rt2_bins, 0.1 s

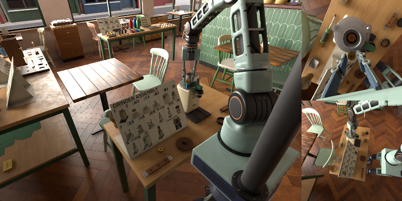R 486 -212 266, -1 0 -100, -70 -72 0, 32. Base. Camera -136 486 734, 68 -46 -57, -58 -82 -3

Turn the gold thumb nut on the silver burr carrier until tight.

0 128 128 128 128 128 158 195 128 128 128
